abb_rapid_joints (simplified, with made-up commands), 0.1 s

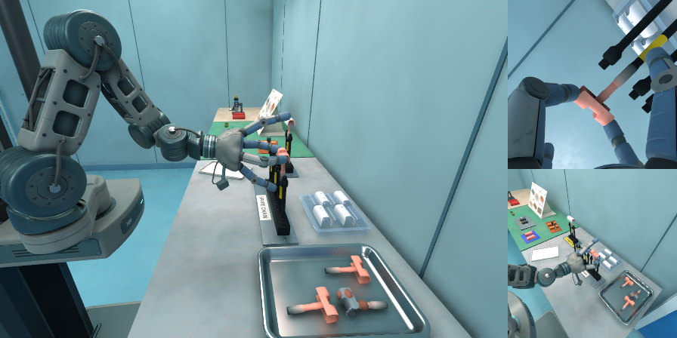R joints 73 -123 23 137 68 -30 -28, 579 -23 224, 99 -5 -14, 5 100 0, 52, tips 0 -36 156, 98 0 155, 0 36 157, -98 0 155. Torso joints 535. Base. Camera 446 -592 435, 11 91 -40, 99 -12 0
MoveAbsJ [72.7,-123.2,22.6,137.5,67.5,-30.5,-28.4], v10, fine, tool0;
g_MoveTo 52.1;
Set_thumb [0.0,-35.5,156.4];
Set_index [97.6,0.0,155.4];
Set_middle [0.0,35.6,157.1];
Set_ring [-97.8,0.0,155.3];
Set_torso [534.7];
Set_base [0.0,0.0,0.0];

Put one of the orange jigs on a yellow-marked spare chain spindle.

MoveAbsJ [72.7,-123.2,22.6,137.5,67.5,-30.4,-28.5], v10, fine, tool0;
g_MoveTo 57.1;
Set_thumb [0.0,-38.8,156.5];
Set_index [97.7,0.0,155.4];
Set_middle [0.0,38.9,157.2];
